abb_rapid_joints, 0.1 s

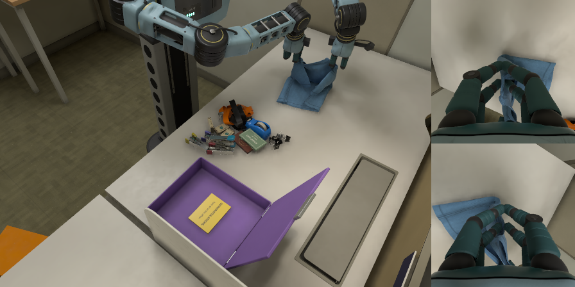R joints 75 -17 -86 67 -93 69 149, 344 262 883, -17 41 -90, -34 83 44, 0, tips 19 -3 132, 19 6 133, -19 8 132, -19 -9 132. L joints 90 54 -97 94 -101 97 -27, 493 331 893, -6 29 -96, 38 -88 -29, 0, tips 19 3 132, 19 -6 133, -19 -8 133, -19 8 133. Torso joints 653. Base. Camera 905 -619 1563, -48 42 -77, 66 75 0
T_ROB_R: MoveAbsJ [75.2,-17.3,-85.8,66.8,-93.4,69.4,148.8], vmax, fine, tool0;
T_ROB_R: g_MoveTo 0.0;
T_ROB_R: Set_thumb [18.7,-3.1,131.7];
T_ROB_R: Set_index [18.6,6.5,132.9];
T_ROB_R: Set_middle [-18.6,8.2,132.4];
T_ROB_R: Set_ring [-18.6,-8.5,132.3];
T_ROB_L: MoveAbsJ [90.2,53.5,-96.5,93.8,-100.9,97.3,-27.1], vmax, fine, tool0;
T_ROB_L: g_MoveTo 0.0;
T_ROB_L: Set_thumb [18.7,3.2,131.6];
T_ROB_L: Set_index [18.6,-6.5,132.5];
T_ROB_L: Set_middle [-18.6,-7.7,133.0];
T_ROB_L: Set_ring [-18.6,7.7,133.0];
Set_torso [653.1];
Set_base [0.0,0.0,0.0];

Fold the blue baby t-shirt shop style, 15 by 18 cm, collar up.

T_ROB_R: MoveAbsJ [75.3,-12.9,-85.9,72.1,-93.9,69.2,151.4], vmax, fine, tool0;
T_ROB_R: g_MoveTo 0.4;
T_ROB_R: Set_thumb [18.7,17.6,119.2];
T_ROB_R: Set_index [18.6,-26.3,110.9];
T_ROB_R: Set_middle [-18.6,-22.4,112.6];
T_ROB_R: Set_ring [-18.6,22.1,112.6];
T_ROB_L: MoveAbsJ [90.0,50.0,-96.2,92.4,-100.6,97.6,-26.5], vmax, fine, tool0;
T_ROB_L: Set_thumb [18.7,-17.5,119.4];
T_ROB_L: Set_index [18.6,24.9,111.9];
T_ROB_L: Set_middle [-18.6,25.6,111.4];
T_ROB_L: Set_ring [-18.6,-24.9,111.3];
Set_base [0.0,7.3,1.0];
